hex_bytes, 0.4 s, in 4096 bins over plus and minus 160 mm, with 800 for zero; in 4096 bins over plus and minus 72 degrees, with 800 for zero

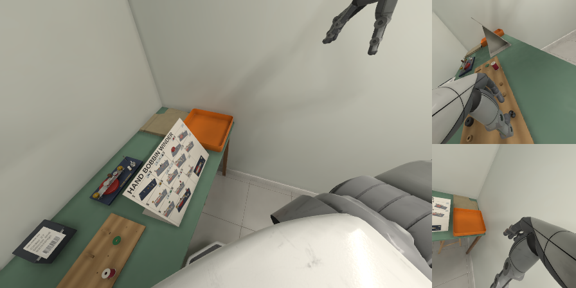R 373 120 479, 0 100 0, -45 0 90, 104, tips 9 -10 133, 25 112 135, 7 113 135, -11 113 131. L -462 689 -242, 10 99 -2, -24 1 -97, 15, tips 16 -28 122, 18 -73 123, 7 -47 80, -10 -43 71. Base. Camera 736, 0 76 66, 100 0 0

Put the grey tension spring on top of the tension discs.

8027FC7FE80080080000080080080080080080080080080080080080080181A8667FA800800DAA800800800800800800800800800800800800800800800
